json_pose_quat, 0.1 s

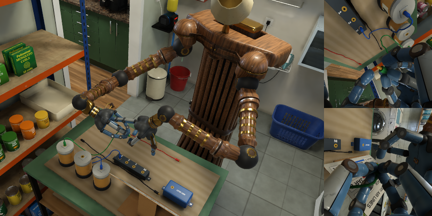R 701 -40 324, -43 80 -43, 48 60 64, 7, tips 0 -15 178, 12 1 179, 0 11 178, -14 0 181. L 685 -10 305, 27 -52 -81, 88 47 0, 29, tips 0 24 163, 145 0 158, 0 -24 163, -142 0 161. Base. Camera 1339 731 1364, -58 -50 -65, -71 69 11
{"right": {"position": [0.701, -0.040, 0.324], "rotation": [0.318, -0.123, -0.837, -0.428], "gripper": 0.007, "thumb": [0.000, -0.015, 0.178], "index": [0.012, 0.001, 0.179], "middle": [0.000, 0.011, 0.178], "ring": [-0.014, 0.000, 0.181]}, "left": {"position": [0.685, -0.010, 0.305], "rotation": [0.262, 0.490, 0.816, -0.159], "gripper": 0.029, "thumb": [0.000, 0.024, 0.163], "index": [0.145, 0.000, 0.158], "middle": [0.000, -0.024, 0.163], "ring": [-0.142, 0.000, 0.161]}, "base": [0.000, 0.000, 0.000]}

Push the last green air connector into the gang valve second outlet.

{"right": {"position": [0.699, -0.038, 0.321], "rotation": [0.321, -0.123, -0.834, -0.431], "gripper": 0.000, "thumb": [0.000, 0.011, 0.161], "index": [-0.024, -0.002, 0.152], "middle": [0.001, -0.024, 0.151], "ring": [0.029, 0.000, 0.147]}, "left": {"position": [0.688, 0.022, 0.336], "rotation": [0.267, 0.489, 0.814, -0.163], "thumb": [0.000, 0.024, 0.162], "index": [0.145, 0.000, 0.157], "ring": [-0.161, 0.000, 0.140]}}
